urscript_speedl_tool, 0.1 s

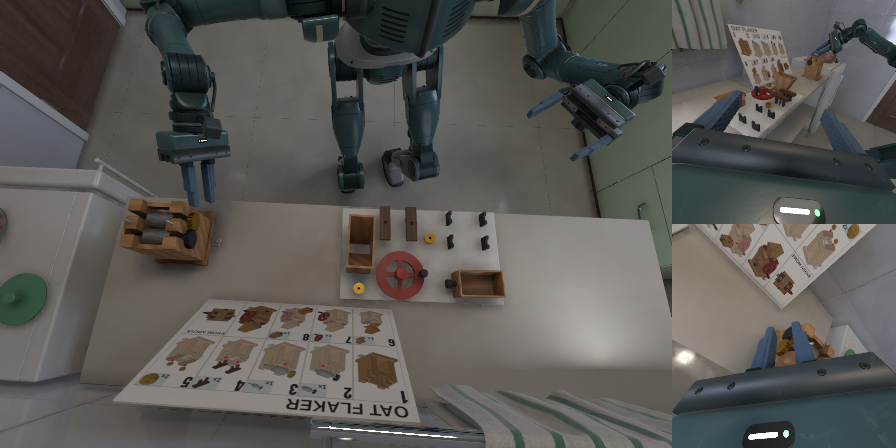R -264 540 214, -6 62 -78, -55 -68 -49, 22. L 422 549 349, -87 7 -48, -47 10 87, 110. Base. Camera 739, -2 96 29, 100 2 0

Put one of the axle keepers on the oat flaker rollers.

speedl(in_tool([0.146, -0.142, 0.003, 0.22, -0.27, 0.59]), a=5) # right
rq_move(203) # right
speedl(in_tool([0.000, 0.000, 0.000, 0.00, 0.00, 0.00]), a=5) # left
rq_move(0) # left
set_base([0.000, 0.000, 0.00])
